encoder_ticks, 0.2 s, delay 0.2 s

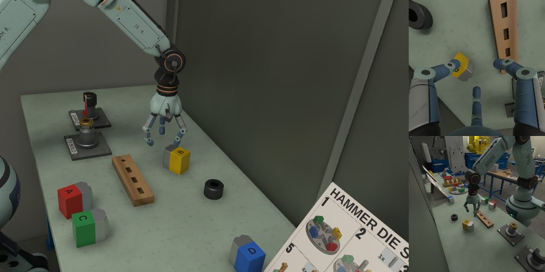R joints 1 24 101 0 48 -140, 483 -6 137, -1 0 -100, -76 65 0, 70, tips 0 -43 147, 38 21 147, -37 21 146. Torso joints 274. Base. Camera 178 -982 728, 36 80 -49, 93 -35 11
2055,2324,3193,2047,2590,459,70,0,-43,147,38,21,147,-37,21,146,274,0,0,2048

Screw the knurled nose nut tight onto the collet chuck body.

2145,2455,2951,2059,2699,448,71,0,-43,147,37,21,147,-38,21,146,274,0,0,2048
